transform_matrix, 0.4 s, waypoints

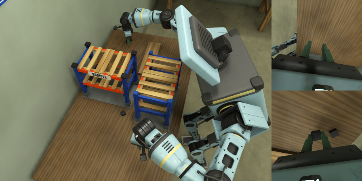R 546 -639 56, 0 -1 -100, 21 -98 0, 28. L 475 301 233, 0 1 -100, 94 -35 0, 35. Base. Camera 491 646 1198, 1 -58 -82, -100 4 -4
right matrix: 0.978 0.208 -0.004 0.546 0.208 -0.978 -0.006 -0.639 -0.006 0.005 -1.000 0.056; gripper: 0.028
left matrix: 0.347 0.938 0.001 0.475 0.938 -0.347 0.005 0.301 0.005 -0.001 -1.000 0.233; gripper: 0.035
base: 0.000 0.000 0.000

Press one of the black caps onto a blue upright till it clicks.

right matrix: 0.977 0.211 -0.005 0.546 0.211 -0.977 -0.002 -0.639 -0.005 0.001 -1.000 0.071; gripper: 0.000
left matrix: 0.347 0.938 0.000 0.476 0.938 -0.347 0.005 0.301 0.005 -0.002 -1.000 0.233
